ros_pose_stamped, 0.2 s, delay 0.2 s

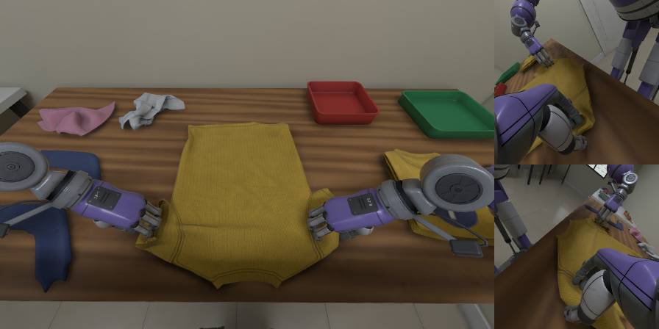R 322 -183 16, 0 0 -100, 4 100 0, 38, tips 15 21 124, 21 73 125, 3 73 126, -13 74 122. L 330 233 21, 1 0 -100, 10 99 0, 20, tips 15 -29 125, 21 -64 125, 4 -64 125, -13 -64 122. Base. Head 0 52. Camera 185 0 436, 62 0 -78, 0 -100 0
right_pose: {position: {x: 0.3219, y: -0.1826, z: 0.0160}, orientation: {x: -0.019, y: -1.000, z: -0.002, w: 0.002}}
right_gripper: {position: 0.0376}
right_thumb: {thumb_x: 0.0152, thumb_y: 0.0206, thumb_z: 0.1243}
right_index: {index_x: 0.0209, index_y: 0.0734, index_z: 0.1253}
right_middle: {middle_x: 0.0033, middle_y: 0.0730, middle_z: 0.1255}
right_ring: {ring_x: -0.0129, ring_y: 0.0735, ring_z: 0.1219}
left_pose: {position: {x: 0.3304, y: 0.2325, z: 0.0213}, orientation: {x: 0.050, y: 0.999, z: 0.001, w: 0.004}}
left_gripper: {position: 0.0202}
left_thumb: {thumb_x: 0.0150, thumb_y: -0.0289, thumb_z: 0.1248}
left_index: {index_x: 0.0209, index_y: -0.0639, index_z: 0.1254}
left_middle: {middle_x: 0.0040, middle_y: -0.0643, middle_z: 0.1252}
left_ring: {ring_x: -0.0128, ring_y: -0.0642, ring_z: 0.1218}
base: {forward: 0.0000, left: 0.0000, turn_left: 0.000}
head: {pan: 0.000, tilt: 0.902}

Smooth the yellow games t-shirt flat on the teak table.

right_pose: {position: {x: 0.3229, y: -0.1830, z: 0.0148}, orientation: {x: -0.019, y: -1.000, z: -0.001, w: 0.002}}
right_gripper: {position: 0.0381}
right_thumb: {thumb_x: 0.0152, thumb_y: 0.0208, thumb_z: 0.1243}
right_index: {index_x: 0.0210, index_y: 0.0740, index_z: 0.1253}
right_middle: {middle_x: 0.0043, middle_y: 0.0740, middle_z: 0.1256}
left_pose: {position: {x: 0.3387, y: 0.2512, z: 0.0216}, orientation: {x: 0.067, y: 0.997, z: 0.031, w: 0.003}}
left_gripper: {position: 0.0283}
left_thumb: {thumb_x: 0.0150, thumb_y: -0.0242, thumb_z: 0.1244}
left_index: {index_x: 0.0207, index_y: -0.0695, index_z: 0.1255}
left_middle: {middle_x: 0.0040, middle_y: -0.0692, middle_z: 0.1255}
left_ring: {ring_x: -0.0128, ring_y: -0.0694, ring_z: 0.1218}
base: {forward: 0.0002, left: 0.0001, turn_left: 0.000}
head: {pan: -0.002, tilt: 0.902}
